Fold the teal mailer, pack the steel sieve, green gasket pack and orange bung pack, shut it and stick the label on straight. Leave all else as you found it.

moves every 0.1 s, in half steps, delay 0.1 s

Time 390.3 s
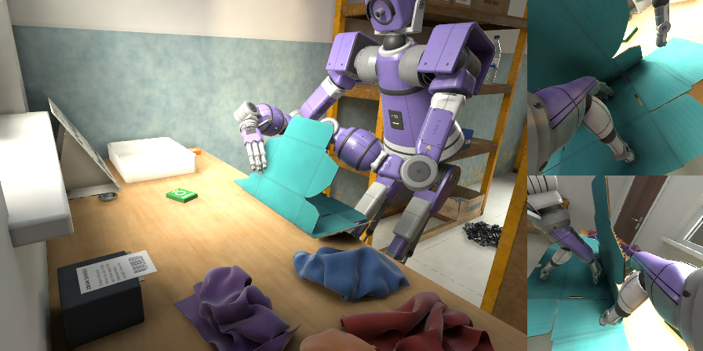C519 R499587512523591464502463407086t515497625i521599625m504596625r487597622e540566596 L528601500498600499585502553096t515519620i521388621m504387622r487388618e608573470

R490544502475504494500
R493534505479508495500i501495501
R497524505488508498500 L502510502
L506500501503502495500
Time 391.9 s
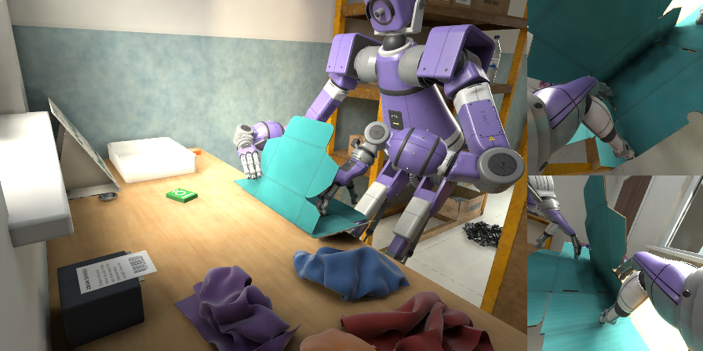C519 R497594512525581447495447415083t517499625i521596626m504596625r487597622e545569595 L557597465499600500591501542096t516515621i521390622m504390623r487389619e648555437

L522484404500516498500t500498502i500504502m500504502r500504502
Rt494492498 L501480403500520500500t499498502i500505503m500506502r500507501
L474478409500522500500t499495502i500507503m500510502r500506500
R504514499500498502500t493491498i500497500 L449484421502520498500t500490501i500510501m500511500r500510500
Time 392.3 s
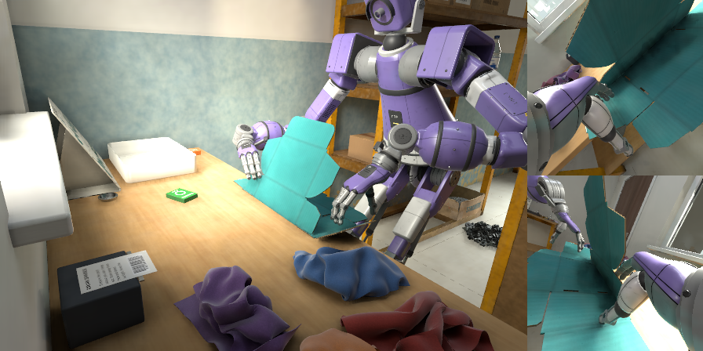C519 R497594512526581448496447415083t516498624i521595625m504596625r487597622e545569594 L560594444500600500595500530096t515511623i521395624m504396625r487396622e655539428

R504514499500496502500 L441496444502516498500i500510501m500512500r500512500
Ri501498501 L447508470501510496500t500491500i500509500m500505500r500505500
Rt493490497 L468520487t500501500i500504500m500505500r500505500
R504514497500496500500i502500501 L488530498i500503500
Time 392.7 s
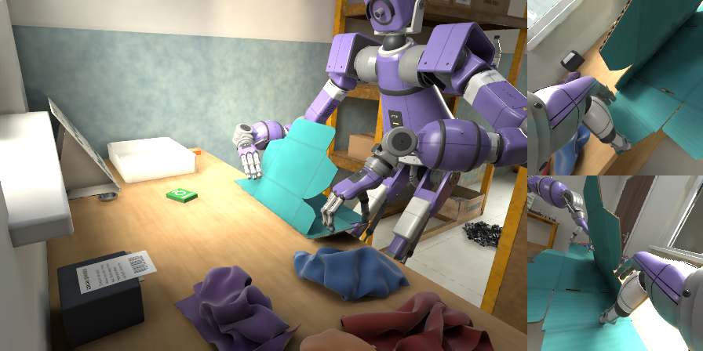C519 R497594512525582449497448415082t516499625i520594626m504596625r487597622e544569595 L549593434503600501598497520080t515503624i521408626m504407625r487407622e646541427

L498540500t500490501r500505500
R506514497500494502500t493489497i502501500 L500544500t501477501i500507501m500504500r500501500
R507516495505488505500 L500532500t501468499i500513501m500506500
R509518495509482507500t493489497i502501499 L502520502t501475498i500513500m500507500
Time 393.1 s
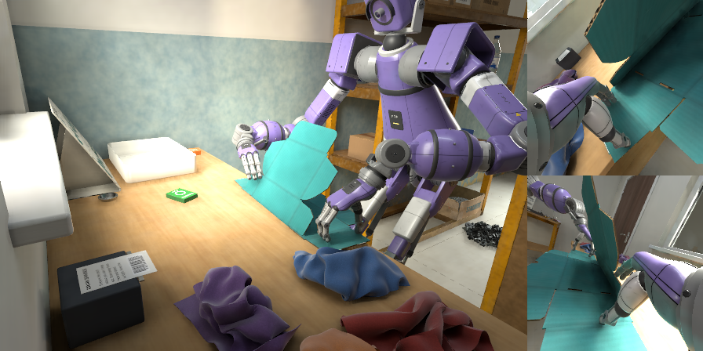C519 R497594512526583450499448414083t515498624i520595626m504596625r487597622e543568594 L548600434501600500598499520062t515489625i521412626m504412625r487410621e646544429

R511518492515478508500t493489497i502501499 Lt499512499i500498499m500497500
R513520492520476511500 Lt499523499i501497499
R511518494525482516500 Lt499529499i501495499
R508518499527490520500t493490497 Lt499525498m500495500
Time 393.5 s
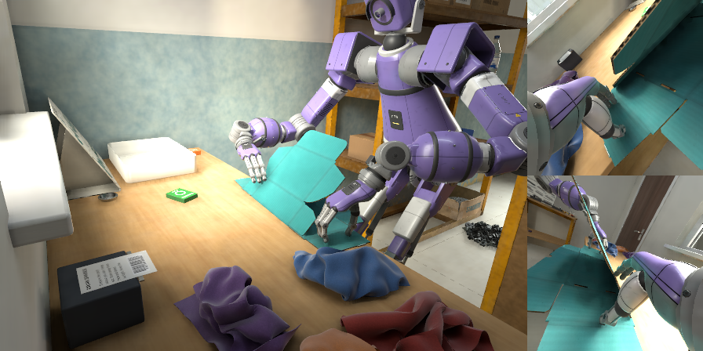C519 R499595511526590464515460410084t515498624i521597625m504596625r487597622e538566592 L548600434501600500598499520062t515490624i521412625m504413625r487410621e646544429

R506518501529494520500 Lt500506500i501496500m499496501
R506520501529494518500t500491498i501493502m500499500 Lt500495501m499496501
R508524499530492514500t505510503i501483504m500495500 Lt500492501m499495501
R508530499531492507500t506526504i501475504m500491500 Lt500494501i501496500m499495502
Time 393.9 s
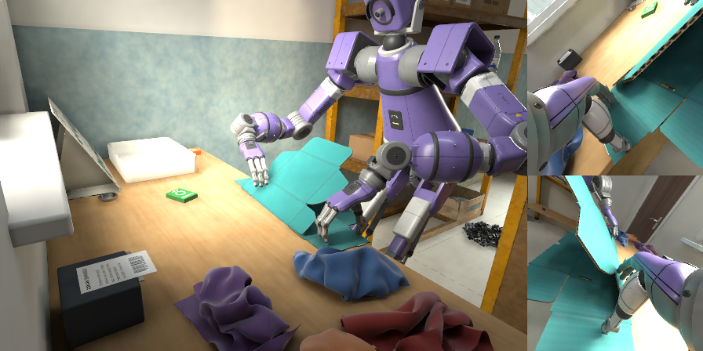C519 R499596511514597480522477405096t510486621i519606622m504597625r487597622e535563593 L549600434500600500598500520074t515500624i521411625m504412624r487410621e646544429

R508534501525494504500t504533503i501471504m500489500 L502518500m499495502
Rt503525502i502472504 Lt500498500m499495502
Rt501512502i502475504m501494501 Lt500497500m499494502
Rt500480499i502491503m501504501
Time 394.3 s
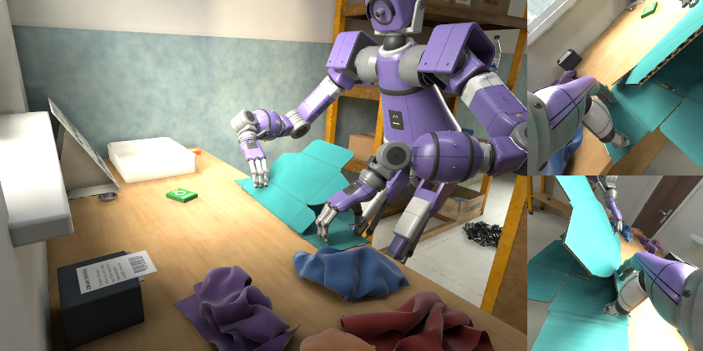C519 R499595510513598485523483404064t515519626i517603623m503593625r487597622e534563592 L549600434500600500598500520072t515498624i521410625m504412624r487410621e646544429

R507536509518496501500i503490503m501505501 Lm499493502
Ri503488503m502505500 Lt501497500
R509534505518494501500i504484503 L502518500
R509534503520494501500i504482504 Li501498500
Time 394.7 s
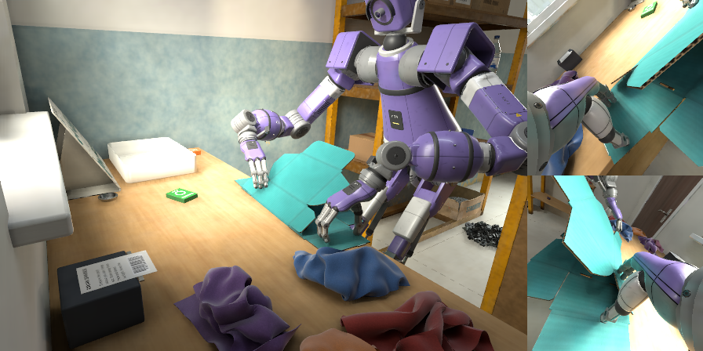C519 R499596511512598486523484404089t515498625i518607623m503598625r487597622e534563592 L549600434500600500598500520071t515496624i521409625m504412624r487410621e646544429

R510534502520494501500i504479504m503501501 Li501498501m500492503
Ri504477504
Ri504475504 Lm499491503
Ri504473504 Lt500501500i501498500
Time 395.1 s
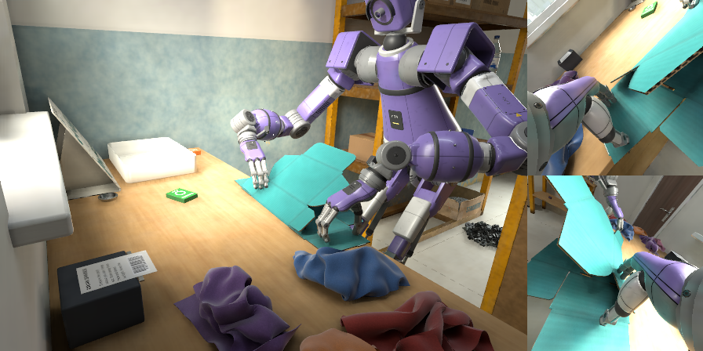C519 R499596511513598488524485404090t515497625i519606623m504597625r487597622e533562591 L549600434500600499598500520069t515495624i521410626m504412625r487410621e646544429

R509530505512496498500i504472504m502500501 Lm499490502
R507526505503496493500i504471504
R507518507492498487500i504469504 Li500501499m499489502
R500500502479502485500m499499500 Li499502499
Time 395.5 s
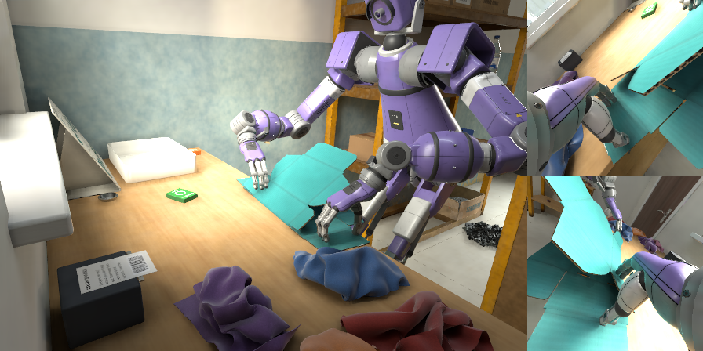C519 R500597511517597484523480405082t515496625i522587627m506598626r487597622e535564592 L548600434499600499598501520072t515495624i522408626m504409626r487410621e646544429

R498500502475504484500i502491500
R496500501473506484500i501499500 Lm500494501
R494504501474512486500t502504500i501507500
R492506503472522486500i500511500m499499500
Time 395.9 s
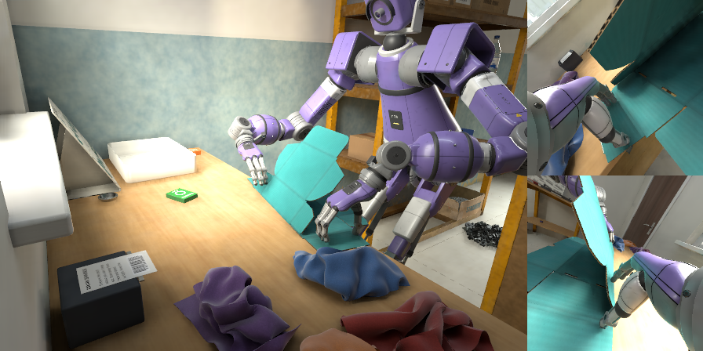C519 R499595511526590465515461409080t514493624i523578627m505597626r487597622e538566593 L548600434499600499598501520071t515496624i521410625m504408626r487410621e646544429

R492508503478528487500t502507501i501513500 Lm500495501
R492508501486530488500t503507501i500512498
R493502495495526491500t503505501i500509498 Lt500501500
R497496490503518491500i499507498 Lt499501500m500496502
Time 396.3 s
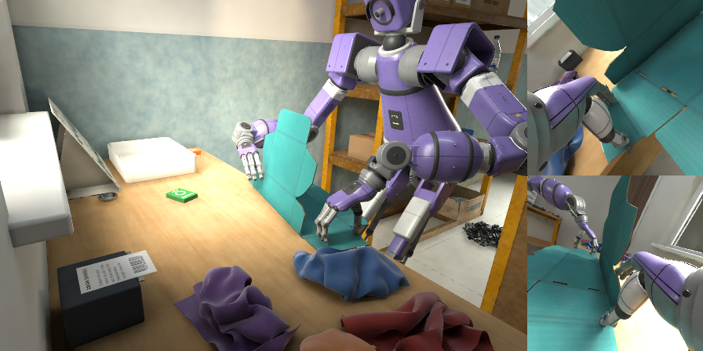C519 R496594513523584451494451413084t514496624i524592626m504597626r487597622e545569596 L548600434500600499598500520071t515496624i521410625m504408625r487410621e646544429

R496490486513510492500t503505501i498505499
R492482485525504490500t500501501i497503500 Lm500497502
R490480487533500489500t499498500i498501500
R488482486537500490500i499498501r500499500 Lm500497502
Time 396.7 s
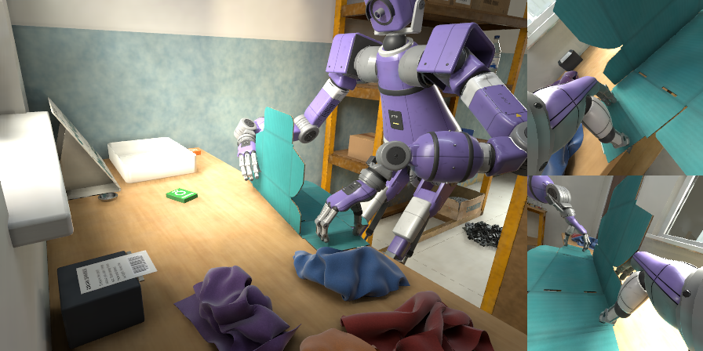C519 R495591511526588461486463408083t516500625i521599625m504597626r487597622e539566596 L548600434500600499598501520072t515497624i521410625m504409625r487410621e646544429

R486490486533504489500i500497500 Lm500497502
R480496487524510488500i500499500r500501500
R472506488516516485500t499501500r500497500 Lm500498502
R461516494509524482500t499507501i500497501m500498500r500495500
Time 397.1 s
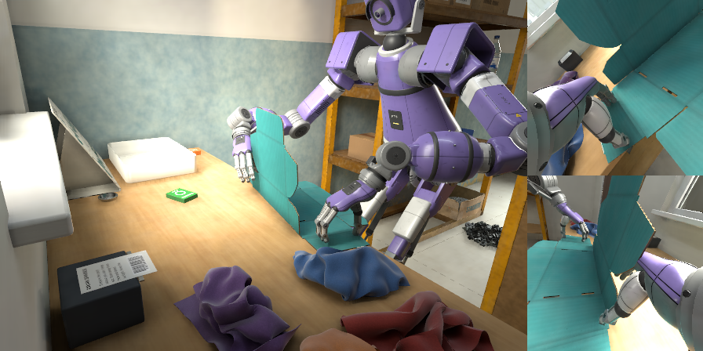C519 R492590509533592479479485403084t516498625i521597625m504596626r487597622e532561590 L548600434500600499598501520072t515497624i521410625m504409625r487410621e646544429

R456522503505532483500t499502500i500497500r500499500
R455522511502534486500t500503500i500495500m500496500r500497500
R469516511498524490500m500496499 Lm500498502
R485508506t500506500i500497500m500498499
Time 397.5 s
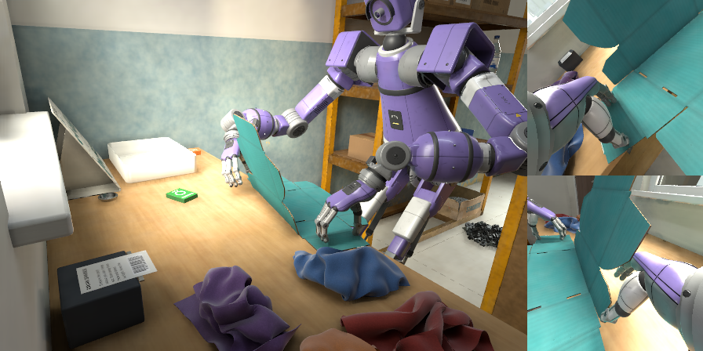C519 R484594510539588474457492410076t515502625i520592625m504593626r487593622e531561589 L548600434499600499598501520072t515497624i521410625m504409625r487410621e646544429

R496502501500502500500t501516500i500492501m500495500
Rt500501500i500498500m500499500 Lm500499502
R500502498t500495499i501501499r500499500
R500500500502510502500i501503499m500501500
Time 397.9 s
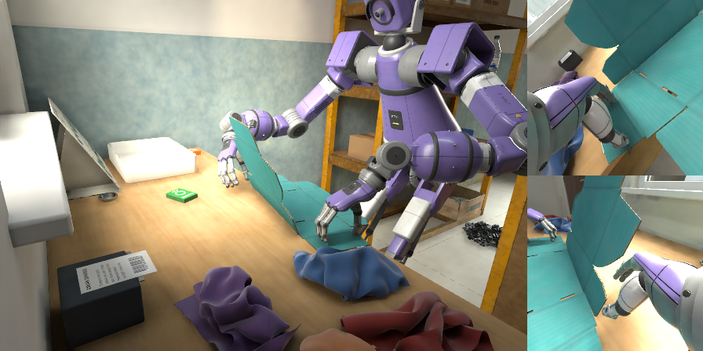C519 R483594510539588473455492411064t515510625i520587626m504590625r487592622e531561589 L548600434499600499598501520072t515497624i521410625m504409625r487410621e646544429

R500500502505524505500t500497499m500499500r500499500
R499498508507532509500m500499500
R498498512509532509500t500502500i500498500
R497496519514530510500m500498500r500498500
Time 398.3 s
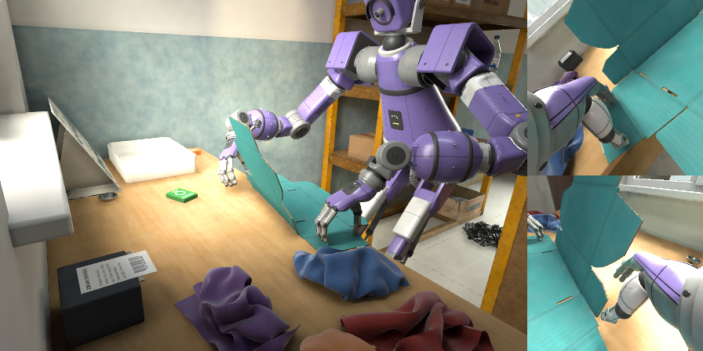C519 R482593511530591470441493420070t515504624i521590625m504590625r487591622e536564595 L548600434499600499598501520072t515497624i521410625m504409625r487410621e646544429

R496494525516526512500t500502500m500499500r500500499
R498490537520522513500i500498500r500495500 Lm500499501
R504490552524520514500t500507500i500495500m500499500r500493500e517498532
R524494549528520514500t500504500i500496500m500497500r500497500 Lm500500501
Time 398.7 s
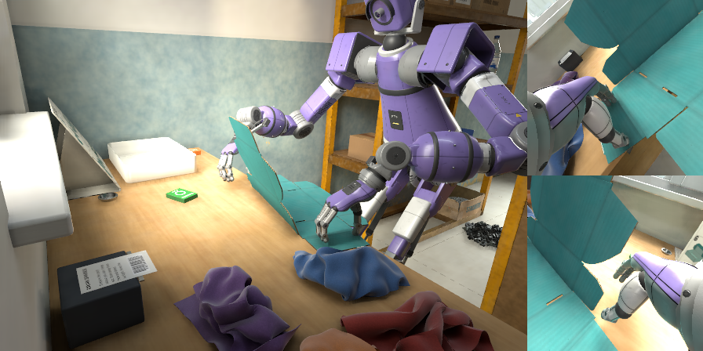C519 R481592518516596478427497432067t515506624i521587625m504588625r487588622e539564601 L548600434499600499598501520072t515497624i521410625m504409625r487410621e646544429

R552498535532520511500t500506500i500494500m500494500r500495500 Lt501499500
R570502520530518510500t500509500i500494500m500490500r500491500 Lm500500502
R573502513526514508500t500505500i500494500m500488500r500489500
R562512511519510503500t500504500i500495500m500494500r500495500
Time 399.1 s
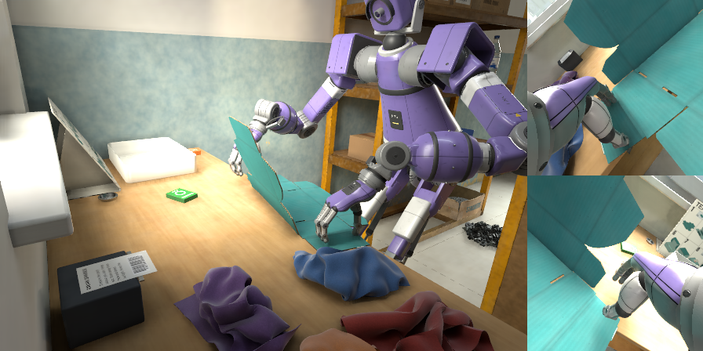C519 R492591527505600497418503443050t515515624i521580625m504580625r487579622e545566605 L548600434500600499598500520072t515496624i521410625m504409625r487410621e646544429

R546528509t500503500i500495500m500495500r500497500
R527538506i500496500 Lm500501502
R512538502t500503500i500497500
R502530500t500503500m500499500r500499500
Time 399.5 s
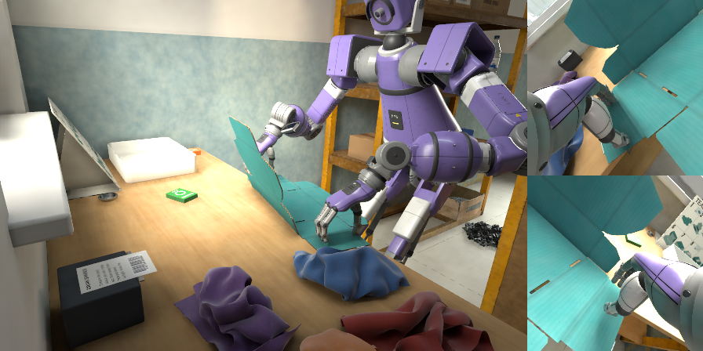C519 R501597529504600503416505446040t515519624i521574625m504574625r488574622e550568607 L548600434500600499598501520071t515496624i521410625m504409625r487410621e646544429

R500522498t500509499i500495500m500497500
R493514495500498500500t500501500i499500500m500499500 L509518503503498493500
R486510490502494500500t500505500i500497500m500499500 L510518502503494493500m500501502
R477510483502490498500t500497501i500503501m500503501 L513518504503490491500
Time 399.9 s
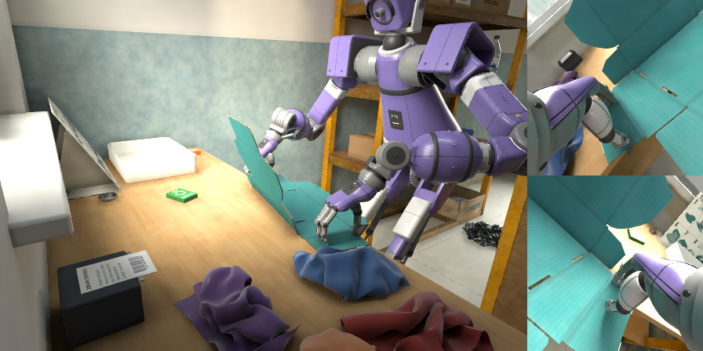C519 R500600528504600502416504445031t515524624i521569624m504570624r488573622e550568606 L548600434499600500598501521071t515496624i521410625m504409626r487410621e647544429

R466508479502486498500i500507501 L515518504503486491500m500503501
R466508477500486500500i500511502m500506502 L515520504503486493500m500505501
R468508479500488500500t500498500i501512502m500506502 L515520504503486493500m500507501
R473508480500488498500i501512502m500507502 L515518506503488491500m500508501
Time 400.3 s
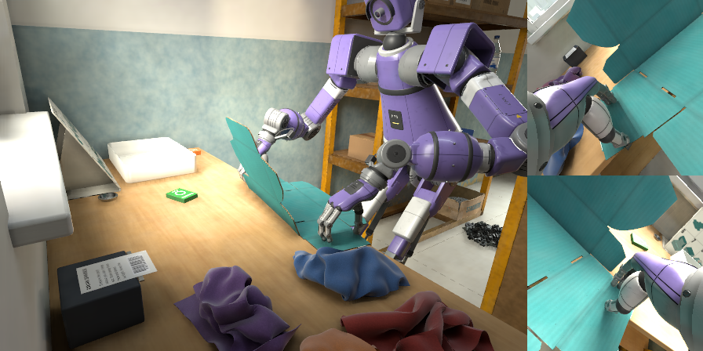C519 R494600524503600503422504438032t515522625i520567624m504570624r488573622e545566602 L550600434499600500596501529073t515495624i521410625m504405626r487410621e648545430

R475508480502488498500i501512502 L513520506503490491500t500501500m500509500e498502500
R475508482502490498500i501512502m500506502 L513520506503490493500m500511500
R477510481502490498500i501512502 L513518506503490493500
R483510484i501512502 L511518506503492493500m500511500
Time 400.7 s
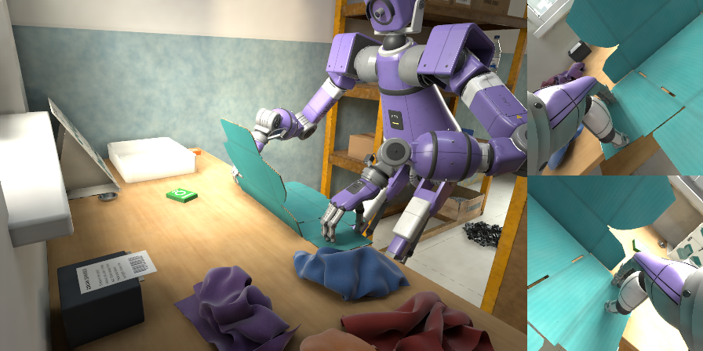C519 R488600521504600503427505432036t515521624i521570625m504573625r488573622e540565599 L551600435499600500593501536073t516496624i521410625m504406625r487410621e648545430

Ri501512502m499504502 Lm500511501
R497510496500498500500 Lm500512501
Ri501512501 Lm501512501
R500512498502500498500m499502501 Lt499499501m501512501
